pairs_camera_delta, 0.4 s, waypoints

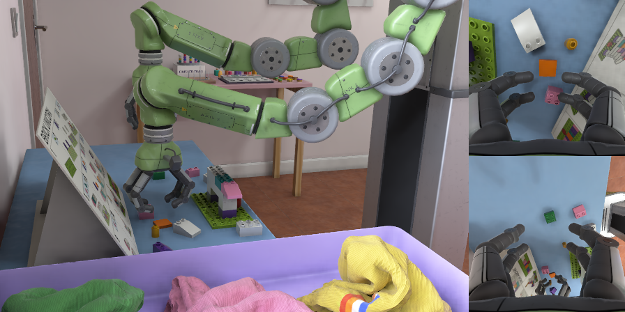R -211 -86 1337, -2 96 29, 99 -2 13, 69, tips 19 -43 147, 18 43 146, -18 43 146, -18 -42 146. L -157 110 1100, -2 96 29, -86 13 -49, 39, tips 18 28 130, 18 -27 130, -18 -27 130, -18 27 130. Base. Camera 460, 3 -96 -29

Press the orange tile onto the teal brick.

R: position x=+0 y=+0 z=+0 rotation rx=+0.0 ry=+0.0 rz=+0.1 grip=+1 thumb thumb_x=+0 thumb_y=+0 thumb_z=+0 index index_x=+0 index_y=+1 index_z=+0 middle middle_x=+0 middle_y=-1 middle_z=+0 ring ring_x=+0 ring_y=+0 ring_z=+0 | L: position x=+0 y=+7 z=+2 rotation rx=+0.0 ry=+0.0 rz=+0.1 grip=-2 thumb thumb_x=+0 thumb_y=-4 thumb_z=+0 index index_x=+0 index_y=+0 index_z=+1 middle middle_x=+0 middle_y=+0 middle_z=+1 ring ring_x=+0 ring_y=+0 ring_z=+0
